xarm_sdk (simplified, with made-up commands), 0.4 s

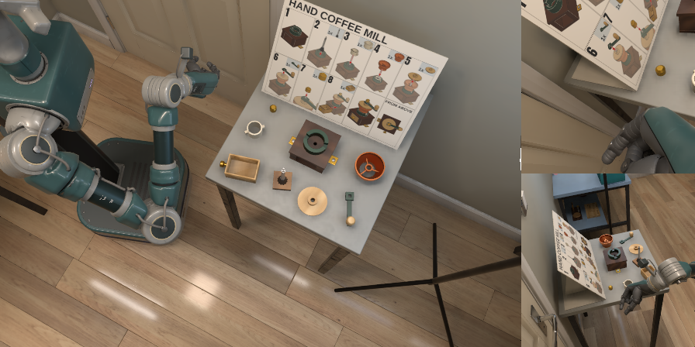R 346 200 136, -27 81 -52, 87 -3 -49, 13, tips 15 27 124, 16 66 125, 6 44 74, -10 40 66, -22 39 60. Base. Camera 612 -424 1283, -6 28 -96, 99 15 -2
arm.set_servo_cartesian([345.9, 199.9, 136.4, -137.0, -44.5, 55.2])
arm.set_gripper_position(112)
arm.move_thumb(15.3, 27.3, 123.7)
arm.move_index(15.6, 66.4, 124.7)
arm.move_middle(6.3, 43.6, 73.9)
arm.move_ring(-10.0, 40.2, 66.1)
arm.move_little(-21.6, 39.0, 59.6)
base.move(0.0, 0.0, 0.0)

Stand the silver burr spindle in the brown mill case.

arm.set_servo_cartesian([391.7, 153.8, 98.1, -146.3, -37.3, 46.4])
arm.set_gripper_position(138)
arm.move_thumb(14.7, 25.3, 124.1)
arm.move_index(15.1, 68.6, 125.0)
arm.move_middle(6.3, 43.6, 74.1)
arm.move_ring(-10.1, 40.3, 66.5)
arm.move_little(-21.4, 39.1, 60.0)
base.move(0.0, -0.1, 0.0)
